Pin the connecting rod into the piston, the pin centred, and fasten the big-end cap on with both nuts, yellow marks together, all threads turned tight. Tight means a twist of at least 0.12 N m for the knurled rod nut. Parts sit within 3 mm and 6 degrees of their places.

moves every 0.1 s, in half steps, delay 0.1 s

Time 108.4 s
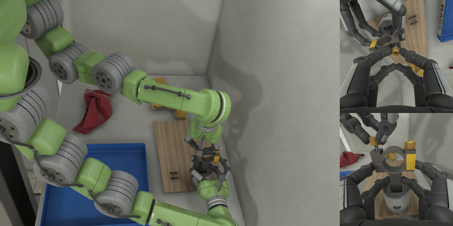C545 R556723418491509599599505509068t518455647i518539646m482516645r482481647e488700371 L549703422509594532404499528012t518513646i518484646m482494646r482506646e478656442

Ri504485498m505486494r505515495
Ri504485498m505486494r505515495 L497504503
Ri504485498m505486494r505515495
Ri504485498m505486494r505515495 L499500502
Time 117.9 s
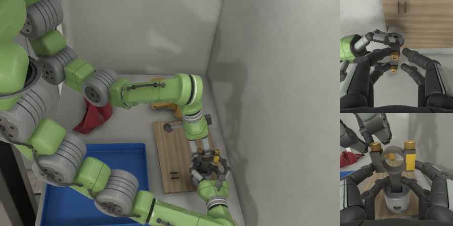C545 R556723418491509599599505509066t517455646i518538645m482515645r482481647e488699371 L548706420531595503491500600018t519518647i518484646m482482646r482518646e468679452

Ri508459486m508465478r508538479
Ri508460486m508465478r508538479 L498500500
Ri508460486m508465478r508538479 L499500490
Ri508459486m508465478r508538480 L501500481
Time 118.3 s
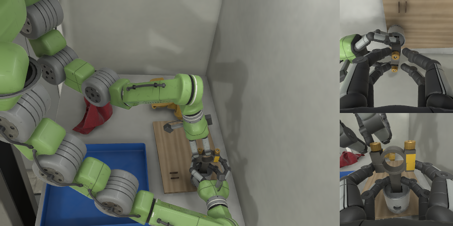C545 R556723418491509599599505509066t517455646i518538645m482515645r482481647e488699371 L548706419531595503491500600019t519518647i518482646m482482646r482518646e468679452

Ri508459486m508465478r508538480 L514500488
Ri508459486m508465478r508538480 L527498499
Ri508461487m508464478r508538480 L536498503
Ri508460487m508464478r508538479 L536498503
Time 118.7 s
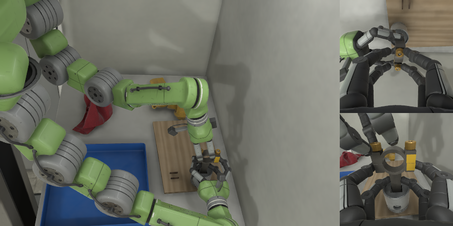C545 R556723418491509599599505509066t517456646i518538645m482515645r482481647e488698371 L552706417531595503491499600022t519521647i518482646m482482646r482518646e471677450

Ri508460487m508465478r508538480 L518500522
Ri508459486m508465478r508538480 L498498542t500497499
Ri508459486m508465478r508538479e502498500 L479498532t500499499e488524518
Ri508460486m508465478r508538479 L468498510t499500500
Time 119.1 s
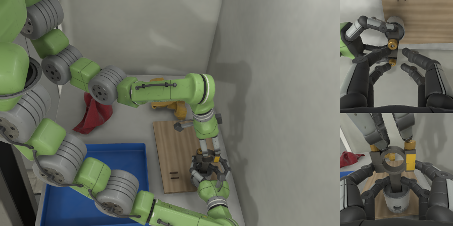C545 R556723418491509599599505509066t517455646i518538645m482515645r482481647e488699371 L555705422531595503491500600020t519518646i518482646m482482646r482518646e473676452

Ri508459486m508465478r508538480 L461502502t500501500
Ri508459486m508465478r508538480 L463502499
Ri508459485m508465478r508538479 L479502481i500509498
Ri508460486m508465478r508538479 L498500461i500508498
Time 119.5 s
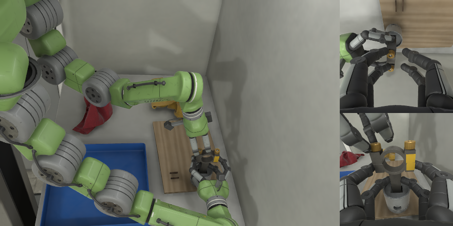C545 R556723418491509599600505509066t517455646i518538645m482515645r482481647e488698371 L548705422532595503491500600023t518518646i518479647m482482646r482518646e468681453

Ri508460487m508465478r508538480 L517500471i500502500
Ri508460486m508465478r508538479 L529498493i500499500
Ri508461487m508465478r508538480 L533498502
Ri508460487m508464478r508538479 L534498506
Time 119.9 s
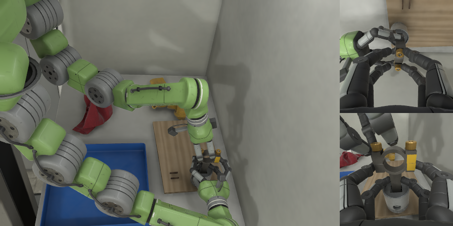C545 R556723418491509599599506509066t517457646i518539645m482515645r482482647e488698371 L552706417531595503491499600021t519520646i518483646m482482646r482518646e471678450

Ri508458486m508464478r508538480 L521500526t499496500
Ri508457485m508464478r508538479 L500498541t499496500
Ri508457485m508464478r508538480 L481498532t500499500
Ri508458485m508464478r508538480 L468498510
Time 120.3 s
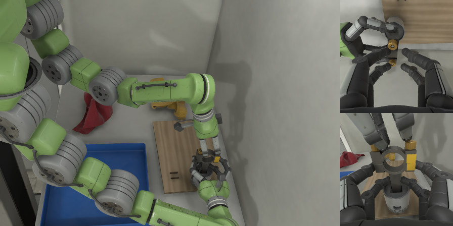C545 R556723418491509599599505509066t517456646i518539645m482515645r482482647e488698371 L555705422531595503491500600020t518517647i518481646m482482646r482518646e473677452

Ri508458486m508464478r508538480 L461500502
Rt502534493i500462489m500467481r500540477 L461502500i500505499
L475502492i500509498
L495502481500498502500i500510498
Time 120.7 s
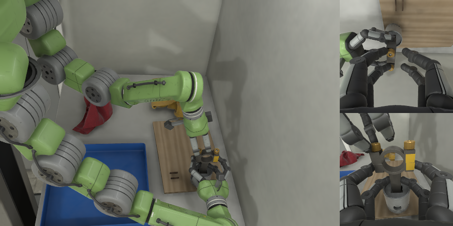C545 R556723418491509599600504509066t518456646i518538646m482515645r482481647e488698371 L548705422532595503491500600022t519518647i518480647m482482646r482518646e467680453

Rt501531493i500459487m500465480 L511500487498484509500i500504499
L520500499496466517500i500499500
L518500508495456520500
L513500509494454518500
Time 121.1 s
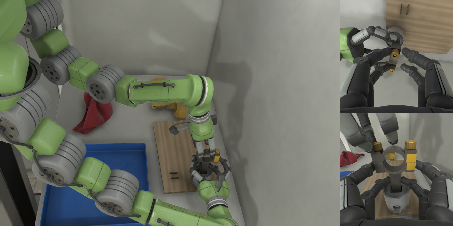C545 R556723418491509599600505509066t519456646i518539646m482515645r482482647e488698371 L551706420522597506474500597019t519518647i518483646m482482646r482518646e472674451

L504500509495470512500
hold
hold
L498498500500500500500i500501500
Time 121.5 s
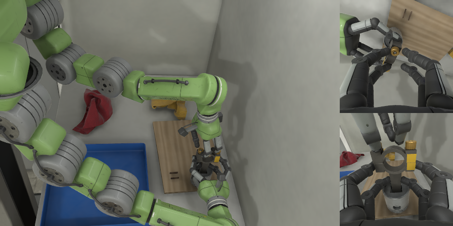C545 R556723418491509599600505509066t519456646i518539646m482515645r482482647e488698371 L552706421514599507457500590021t519518647i518481647m482482646r482518646e477667450

hold
Ri501459487m501465479r501539478
hold
Rt499531494i501459487m501465479r501539478 L502498500500502500500
Ri501459487m501465479r501539478 L504496499500504500500t500497500i500503500m500502500r500498500
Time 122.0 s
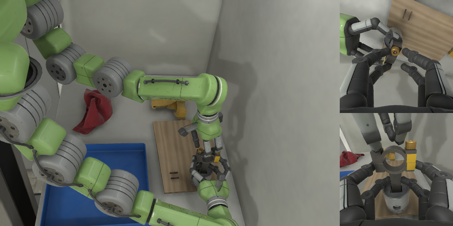C545 R556723418491509599600505509066t519456646i518539646m482515645r482482647e488698371 L552706421514599507457500591020t519518647i518481647m482482646r482518646e477667450

Ri502459487m501465479r501539478 L502498500t500495500i500505500m500504500r500496500
Ri502458486m502465479r502539478 Li500505500r500496500
Ri502458486m502465479r502539478 Lt499500500i500505500m500504500r500496500
Ri502458486m502465479r502539478 Lt500501500i500500499m500504501r500496501
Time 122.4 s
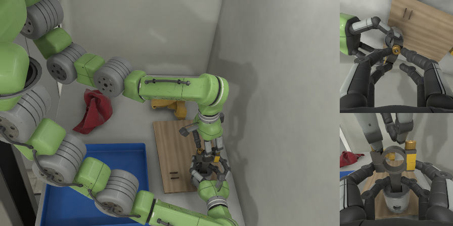C545 R556723418491509599600505509066t518456646i518539646m482515645r482482647e488698371 L553706421514599507459500591014t519515647i518484647m482485646r482514646e478666450

Ri502459486m502465479r502539478 Li500500499m500504500r500496500
Ri502458486m502465479r502539478 L499500502m500505500r500495500
Ri502458486m502465479r502539478 Lm500506500r500494500
Ri502458486m502465479r502539478 Lr500495500
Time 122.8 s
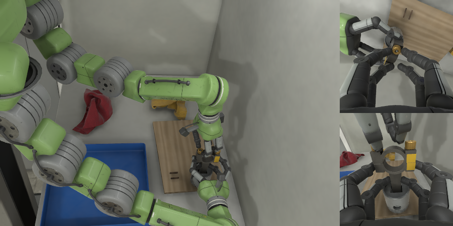C545 R556723418491509599600505509066t518456646i518539646m482515645r482482647e488698371 L553706421514599507459500591016t519516647i518484646m482490647r482509647e478666450

Ri502458486m502465479r502539478 Lm500505500r500495500
Ri502458486m502465479r502539478 Lt500493497i500508497m500508496r500492496
Ri502458486m502465478r502539478 Lt500481492i500525489m500524486r500476486
Ri502458486m502465478r502539478 Lt500473485i500536478m500535474r500465474
Ri503458486m502465479r502539479 L498498500500502498500t500474486i500536478
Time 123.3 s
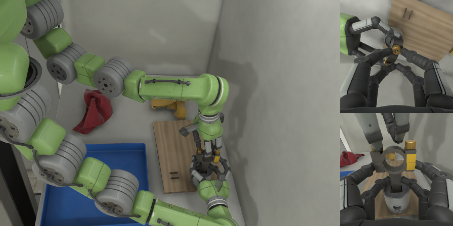C545 R556723418491509599600505509066t518456646i518539646m482515645r482482647e488698371 L553706421514599507459500591011t519513646i518486646m482494646r482505646e478666450

Ri503458486m502465479r502539479 L498498500500512498500t500474485i500537477m500535475r500465474
Ri503458486m502465479r502539479 L498498499500522500500t500474485m500535475
Ri503458486m502465479r503539479 L500498498500524500500r500465474
Ri503458486m503465479r503539479 L500498498500526500500t500473485i500539475m500537473r500463472
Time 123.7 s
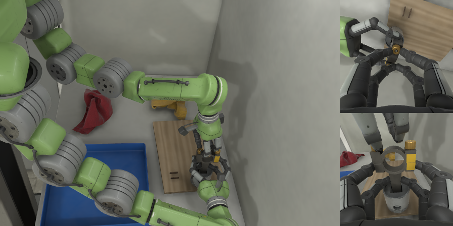C545 R556723418491509599600505509066t518456646i518538646m482515645r482482647e488698371 L553706421515599506467500594010t519512645i518486645m482495645r482504645e477668450

Ri503458486m503465479r503538479 L498498499500526500500t500472484i500540474m500537472r500462471
Ri503458486m503465479r503539479 L498498499500524500500
Ri503458486m503465479r503538479 L498498499500516500500
Ri503458486m503465479r503538479
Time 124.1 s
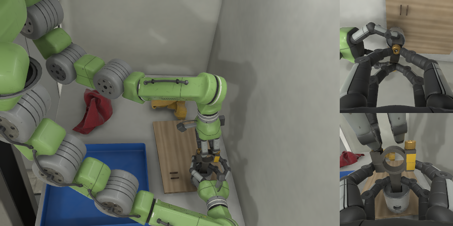C545 R556723418491509599600505509066t518456646i518538646m482515645r482482647e488698371 L553706420516599503485500599010t519512645i518486645m482495645r482504645e477669451

Ri503458486m503465479r503538479
Ri503459486m503465479r503538479
Ri503458486m503465479r503538479 L498498500499502502500
Ri503458486m503465479r503538479 L498498499499516502500
Ri503459486m503465479r503538479 L498498499500530500500
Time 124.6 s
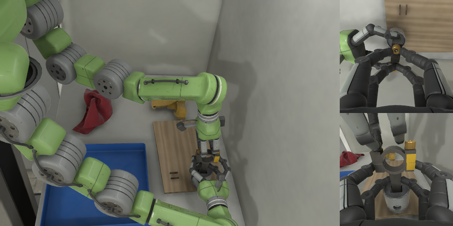C545 R556723418491509599600504509066t518456646i518538646m482515645r482482647e488698371 L553706419515599502489500599010t519512645i518487645m482495645r482504645e478669451

Ri504459486m503465479r503538479 L497498497500536500500
Ri504459486m503465479r503538479 L497496497500538500500
Ri504459486m503465479r503538479 L497498497500540500500
Ri504458486m503465478r504538479 L497498497500540500500
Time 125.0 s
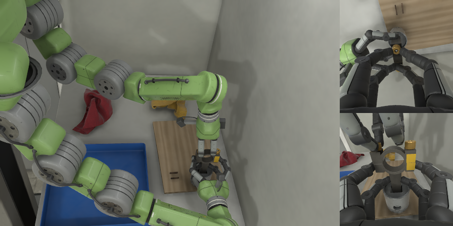C545 R556723418491509599600504509066t518456646i518538646m482515645r482482647e488699371 L553706418516599498512500599010t520513645i518486645m482495645r482504645e478670451

Ri504459486m503465478r504538479 L495498497500538500500
Ri504459486m503465478r504538479 L495498497498536500500
Ri504459486m504465479r504538479 L498498499498522500500
Ri504459485m504465478r504538479 L498498500500508500500t498472484i501540473
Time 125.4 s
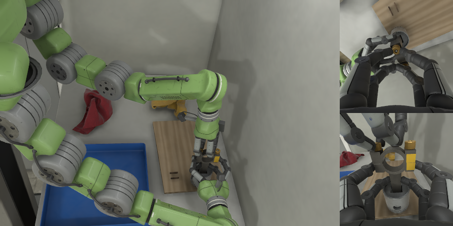C545 R556723418491509599600505509066t518456646i518538646m482515645r482481647e488699371 L553706417515599494539500592010t520512645i518486646m482495645r482504645e478671452

Ri504459485m504465478r504538479 Li501540473
Ri504459485m504465478r504538479 Li501540473
Ri504459486m504465478r504538479 Lt499478489i501532482m500530481r500470480
Ri504459486m504465478r504538479 L497496503t500493497i501512496m500511495r500489495
Ri504459486m504465478r504538479 Lt501501500i500499500m500499500r500501500
